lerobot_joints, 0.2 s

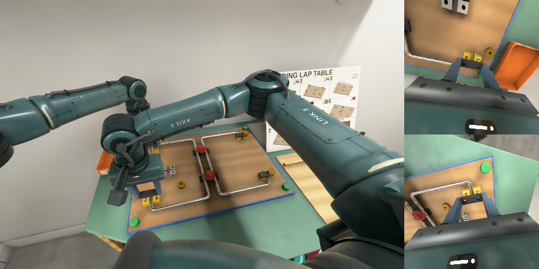R joints 91 8 -96 102 -90 84 -81, 361 43 70, -1 -1 -100, 10 100 -1, 47. L joints 92 7 -101 59 98 -82 46, 560 22 69, -1 -1 -100, 10 99 -1, 47. Torso joints 332. Base. Head -19 41. Camera 109 -27 468, 71 -24 -66, -32 -95 0
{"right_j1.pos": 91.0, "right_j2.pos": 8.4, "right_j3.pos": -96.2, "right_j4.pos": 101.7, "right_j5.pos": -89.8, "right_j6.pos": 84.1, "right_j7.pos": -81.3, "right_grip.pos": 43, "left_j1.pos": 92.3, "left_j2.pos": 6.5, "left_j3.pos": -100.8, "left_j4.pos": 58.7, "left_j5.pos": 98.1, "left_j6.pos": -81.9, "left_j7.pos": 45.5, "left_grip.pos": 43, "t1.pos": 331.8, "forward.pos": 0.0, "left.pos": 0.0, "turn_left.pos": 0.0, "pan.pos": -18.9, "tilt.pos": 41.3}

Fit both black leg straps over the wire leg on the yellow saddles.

{"right_j1.pos": 90.3, "right_j2.pos": 8.1, "right_j3.pos": -96.8, "right_j4.pos": 101.3, "right_j5.pos": -90.5, "right_j6.pos": 83.6, "right_j7.pos": -81.3, "right_grip.pos": 38, "left_j1.pos": 91.7, "left_j2.pos": 6.6, "left_j3.pos": -101.0, "left_j4.pos": 58.5, "left_j5.pos": 97.7, "left_j6.pos": -81.5, "left_j7.pos": 45.4, "left_grip.pos": 37, "t1.pos": 331.8, "forward.pos": 0.0, "left.pos": 0.0, "turn_left.pos": 0.0, "pan.pos": -18.9, "tilt.pos": 41.3}
